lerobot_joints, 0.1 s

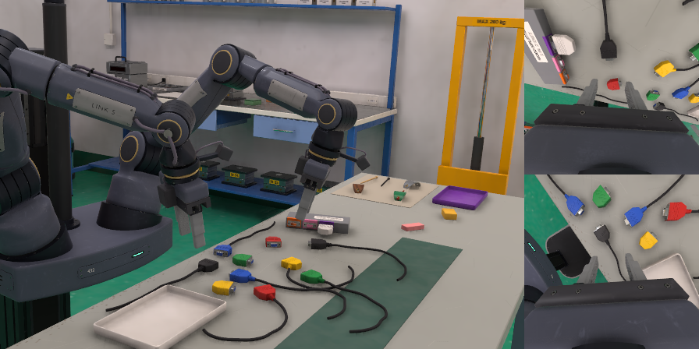R joints 7 33 32 91 -24 66 -36, 480 -88 90, -2 25 -97, 93 -36 -11, 50. L joints -7 44 -7 61 -9 89 27, 543 206 85, -24 -10 -97, 38 -92 0, 50. Torso joints 387. Camera 1237 -935 480, -56 79 -23, 81 59 4
{"right_j1.pos": 7.3, "right_j2.pos": 32.8, "right_j3.pos": 32.0, "right_j4.pos": 90.6, "right_j5.pos": -24.0, "right_j6.pos": 65.7, "right_j7.pos": -36.4, "right_grip.pos": 45, "left_j1.pos": -6.7, "left_j2.pos": 43.8, "left_j3.pos": -6.7, "left_j4.pos": 61.5, "left_j5.pos": -8.8, "left_j6.pos": 89.2, "left_j7.pos": 27.3, "left_grip.pos": 46, "t1.pos": 387.2}

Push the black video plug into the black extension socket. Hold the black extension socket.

{"right_j1.pos": 9.1, "right_j2.pos": 37.7, "right_j3.pos": 37.4, "right_j4.pos": 92.8, "right_j5.pos": -26.6, "right_j6.pos": 60.8, "right_j7.pos": -49.6, "right_grip.pos": 45, "left_j1.pos": -2.4, "left_j2.pos": 51.3, "left_j3.pos": -7.3, "left_j4.pos": 50.3, "left_j5.pos": -6.0, "left_j6.pos": 94.4, "left_j7.pos": 28.2, "left_grip.pos": 46, "t1.pos": 386.4}
